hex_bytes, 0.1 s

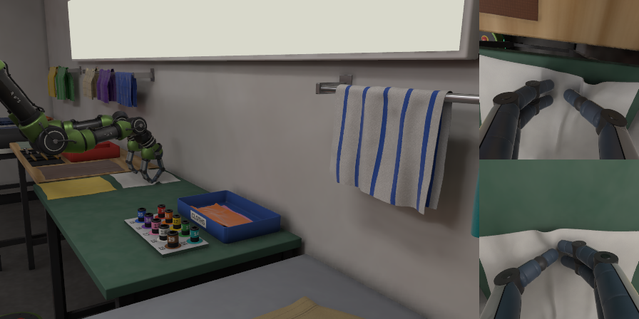R -358 471 1780, -2 100 -1, -85 -3 -53, 0, tips 0 -10 143, 12 7 145, -12 9 145. L -453 469 1946, -1 100 0, 83 1 56, 12, tips 0 15 145, 12 -15 147, -12 -15 147. Base. Camera 487, 0 21 98, 100 0 0

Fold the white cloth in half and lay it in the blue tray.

80080A800800800800F9E800800800800800800800800800800800800800800800DF8800800800800800800800800800800800800
